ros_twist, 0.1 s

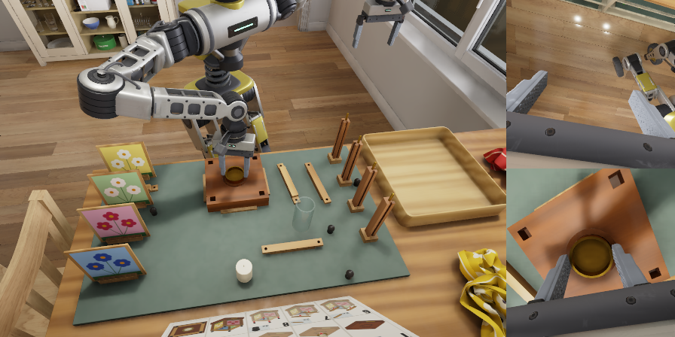R 354 -251 80, 11 -13 -98, -75 -66 0, 56. L 370 330 284, 0 0 -100, -56 -83 0, 110. Base. Camera 806 -583 732, -49 44 -75, 67 74 0

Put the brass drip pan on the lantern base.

right_twist: {linear: {x: 0.000, y: 0.002, z: -0.019}, angular: {x: 0.00, y: 0.00, z: 0.00}}
right_gripper: {position: 0.047}
left_twist: {linear: {x: 0.000, y: 0.000, z: 0.000}, angular: {x: 0.00, y: 0.00, z: 0.00}}
left_gripper: {position: 0.110}
cmd_vel: {linear: {x: 0.000, y: 0.000}, angular: {z: 0.00}}
